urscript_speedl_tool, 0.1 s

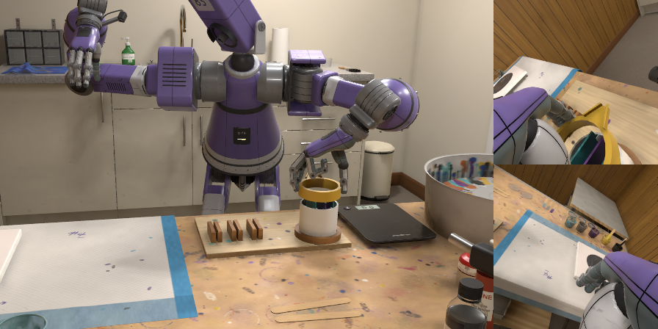R -405 185 1388, 0 100 0, -2 0 -100, 96, tips 15 -12 123, 21 106 124, 4 106 125, -13 107 122. L 170 368 1096, 0 100 -1, 98 0 -20, 85, tips 15 2 124, 23 -99 126, 7 -98 126, -11 -43 56. Base. Camera 1250, 1 28 96, 100 -2 0

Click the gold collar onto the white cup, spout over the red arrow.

speedl(in_tool([0.000, 0.000, 0.000, 0.00, 0.00, 0.00]), a=5) # right
rq_move(0) # right
set_thumb([0.000, 0.000, 0.000]) # right
set_index([0.000, 0.000, 0.000]) # right
set_middle([0.000, 0.000, 0.000]) # right
set_ring([0.000, 0.000, 0.000]) # right
speedl(in_tool([-0.002, 0.003, 0.043, 0.00, 0.00, 0.00]), a=5) # left
rq_move(67) # left
set_thumb([0.000, 0.000, 0.000]) # left
set_index([0.000, 0.000, 0.000]) # left
set_middle([0.000, 0.000, 0.000]) # left
set_ring([0.000, 0.000, 0.000]) # left
set_base([0.000, 0.000, 0.00])
